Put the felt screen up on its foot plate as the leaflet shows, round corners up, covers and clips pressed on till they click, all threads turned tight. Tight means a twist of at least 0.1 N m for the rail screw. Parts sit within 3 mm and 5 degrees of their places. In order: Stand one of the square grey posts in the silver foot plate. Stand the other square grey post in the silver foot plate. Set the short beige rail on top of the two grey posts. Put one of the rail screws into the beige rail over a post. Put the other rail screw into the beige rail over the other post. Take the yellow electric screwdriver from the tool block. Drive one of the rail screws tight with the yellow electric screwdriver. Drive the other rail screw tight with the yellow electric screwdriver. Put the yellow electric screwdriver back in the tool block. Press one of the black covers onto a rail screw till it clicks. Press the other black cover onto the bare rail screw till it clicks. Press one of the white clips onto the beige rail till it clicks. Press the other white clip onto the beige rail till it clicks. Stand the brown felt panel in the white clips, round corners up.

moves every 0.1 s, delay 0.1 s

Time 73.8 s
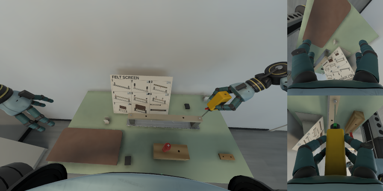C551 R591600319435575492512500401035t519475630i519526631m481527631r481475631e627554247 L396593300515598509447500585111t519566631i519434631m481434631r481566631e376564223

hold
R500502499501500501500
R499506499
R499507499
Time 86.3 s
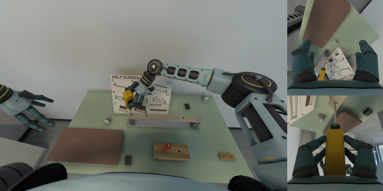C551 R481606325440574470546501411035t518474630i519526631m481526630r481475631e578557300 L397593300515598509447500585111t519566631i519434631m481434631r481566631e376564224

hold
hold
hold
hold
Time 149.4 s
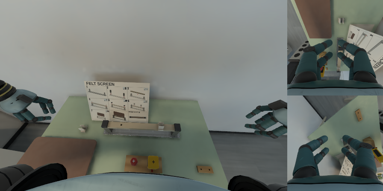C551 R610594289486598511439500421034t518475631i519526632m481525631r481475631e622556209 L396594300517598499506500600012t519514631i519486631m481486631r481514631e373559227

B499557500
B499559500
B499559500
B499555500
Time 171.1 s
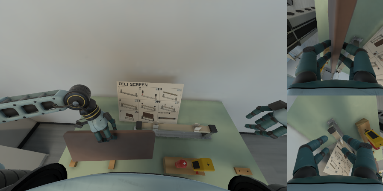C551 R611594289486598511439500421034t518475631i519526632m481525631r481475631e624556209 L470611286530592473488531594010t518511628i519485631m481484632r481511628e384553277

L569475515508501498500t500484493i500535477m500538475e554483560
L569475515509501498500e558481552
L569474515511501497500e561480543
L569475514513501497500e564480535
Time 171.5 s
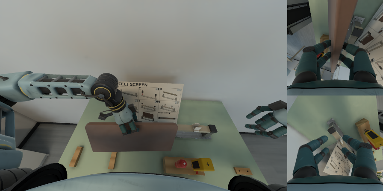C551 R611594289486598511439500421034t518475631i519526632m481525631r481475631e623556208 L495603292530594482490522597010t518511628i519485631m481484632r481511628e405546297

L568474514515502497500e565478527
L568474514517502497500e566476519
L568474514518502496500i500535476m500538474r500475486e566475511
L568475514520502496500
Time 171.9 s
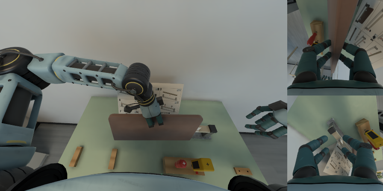C551 R611594289486598511439500421034t518475631i519526632m481525631r481475631e623556208 L517595297532595497492506600010t518511628i519485631m481484632r481511628e423540304

L566476513520502496500
L561480512519502496500
L544494509514501497500
L525507505509501498500
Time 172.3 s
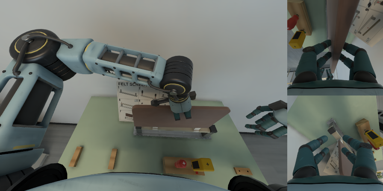C551 R610594289486598511439500421034t518475631i519526632m481525631r481475631e623556208 L541587302535592518495483598010t518512628i519485631m481484631r481511628e445532305

L509510502t500485494i500536476r500475488
hold
hold
Lt500484493r500473486
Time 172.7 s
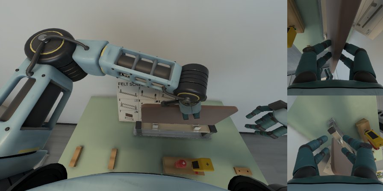C551 R610594289486598511439500421034t518475631i519526632m481525631r481475631e623556209 L547590304536590524495476597011t518512629i519485631m481485631r481512629e452532304

hold
hold
L499500501500500499500
L499501503
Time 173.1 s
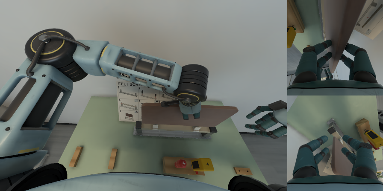C551 R610594289486598511439500421034t518475631i519526632m481525631r481475631e623556209 L547590304537590524495476597011t518513629i519486631m481486631r481513630e452532304

L499504502
L498506500
L498507499
L499507499
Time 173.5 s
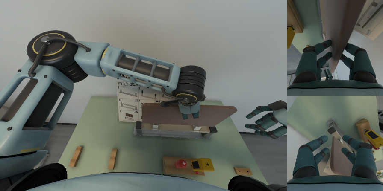C551 R610594289486598511439500421034t518475631i519526632m481525631r481475631e623556208 L548592305537590524495476597011t518513629i519486631m481486631r481513630e452533305

L499507499
L499509498
L498511498
L498513499
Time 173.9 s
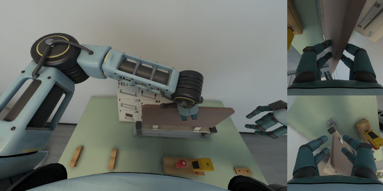C551 R610594289486598511439500421034t518475631i519526632m481525631r481475631e623556208 L548596305537590524495476597011t518513629i519486631m481486631r481513630e452535305

L498513499
L498513499
L499511499
L499509499
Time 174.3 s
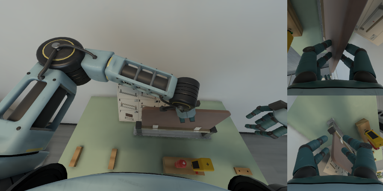C551 R610594289486598511439500421034t518475631i519526632m481525631r481475631e623556209 L548600305537590524495476597011t518513629i519486631m481486631r481513630e453537305

L498506499
L499505499
hold
hold
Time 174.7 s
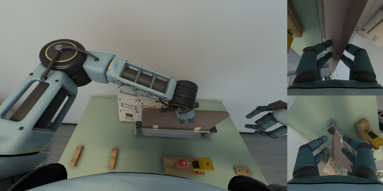C551 R611594289486598511439500421034t518475631i519526632m481525631r481475631e623556209 L548602306538589524495476597010t518513629i519486630m481486631r481513630e453538306

hold
L500505500t500487496i500527484m500529483r500478490
Lt500496499i500510496m500511496r500492498
Lt500501500i500499500m500499500r500501500
Lt500503500i500497500m500497500r500503500
Lt500505500i500495500m500495500r500505500
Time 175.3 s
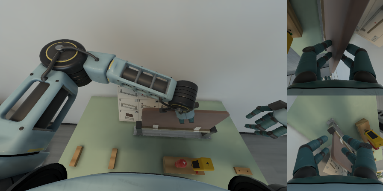C551 R611594289486598511439500421034t518475631i519526632m481525631r481475631e623556209 L548602306538589524495476597013t518515630i519485630m481485631r481515630e453538306

Lt500516500i500483500m500483499r500515500
Lt500515501i500481500m500481499r500515500
Lt500510501i500487500m500487500r500511501
Li500495500m500496500
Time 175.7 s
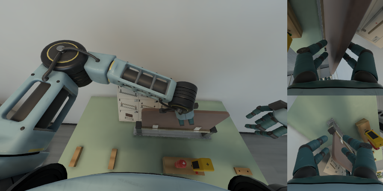C551 R610594289486598511439500421034t518475631i519526632m481525631r481475631e623556209 L548603305537590524495476597042t518529630i519470631m481470631r481527631e453538306

Li500501500
Lr500501500
hold
hold
L498484499m500501500
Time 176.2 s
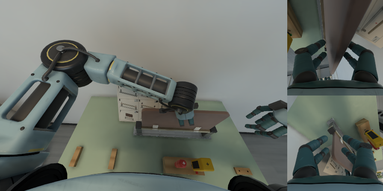C551 R610594289486598511439500421034t518475631i519526632m481525631r481475631e623556209 L548603305537590524495476597045t518530631i519469631m481469631r481530631e453538306

L498469498
L495458498
L488456498e487480496
L469460498499500500500e469480497
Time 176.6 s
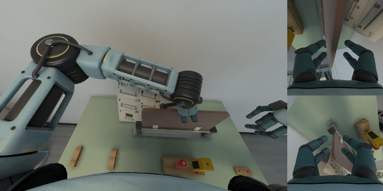C551 R610594289486598511439500421034t518475631i519526632m481525631r481475631e623556209 L546591305537589524495476597044t518530631i519469631m481469631r481531631e450533305

L448466498498501501500
L433470497497501502500
L427472497496501504500
L426474496496501504500
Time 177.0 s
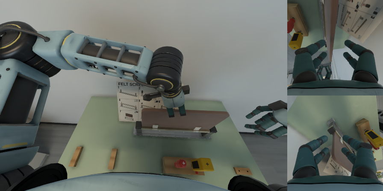C551 R610594289486598511439500421034t518475631i519526632m481525631r481475631e623556208 L525579304537591522496478598044t518530631i519469631m481469631r481531631e429528303

L426477496496501504500
L426481496496501504500
L424486497496501505500
L423492497496501505500
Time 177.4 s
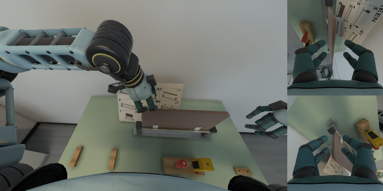C551 R611594289486598511439500421034t518475631i519526632m481525631r481475631e623556208 L502572303534592518498482598044t518530631i519469631m481469631r481531631e410530297

L422497497496501505500
L422499497496501505500
L422500496495501505500
L422501496495501505500
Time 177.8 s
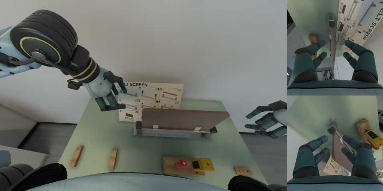C551 R611594289486598511439500421034t518475631i519526632m481525631r481475631e623556209 L475570303530594514500486599044t518530631i519469631m481469631r481531631e388538281

L423503496496501504500
L423509496496501505500
L424514496496501505500
L426521497496501505500
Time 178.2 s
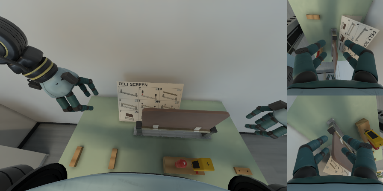C551 R611594289486598511439500421034t518475631i519526632m481525631r481475631e624556209 L447572302527596509502490600044t518530631i519469631m481469631r481531631e376547258

Re499500500 L428527497496501505500e495519448
L429532497496501505500e500517453
L430535497496501505500e502515461
L433535497497501505500
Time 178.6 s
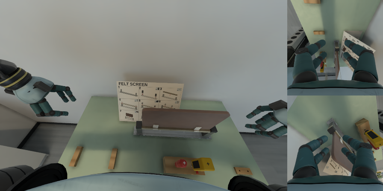C551 R611593289486598511439500421034t518475631i519526632m481525631r481475631e624556209 L421581301523597504504495600044t518530631i519469631m481469631r481531631e373553238

L437533496497501505500
L450527497
L464519497498500503500
L480511498
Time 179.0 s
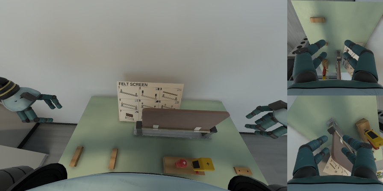C551 R611594289486598511439500421034t518475631i519526632m481525631r481475631e624556209 L400593300520598500505499600044t518530631i519469631m481469631r481531631e374556228

hold
hold
hold
hold
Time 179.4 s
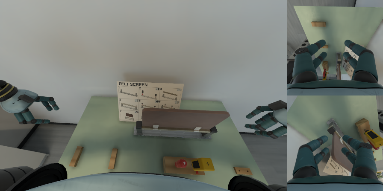C551 R611594289486598511439500421034t518475631i519526632m481525631r481475631e624556209 L397594300518598499505500600044t518530631i519469631m481469631r481531631e374556226

hold
hold
hold
hold
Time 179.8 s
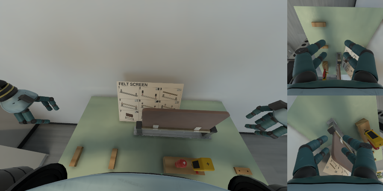C551 R611594289486598511439500421034t518475631i519526632m481525631r481475631e624556209 L397594300518598499505500600044t518530631i519469631m481469631r481531631e375556226

hold
hold
hold
hold
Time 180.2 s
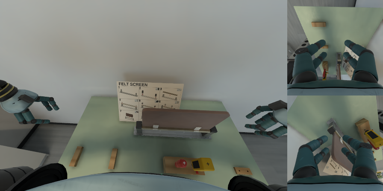C551 R611594289486598511439500421034t518475631i519526632m481525631r481475631e624556209 L397594300518598499505500600044t518530631i519469631m481469631r481531631e374556226

done
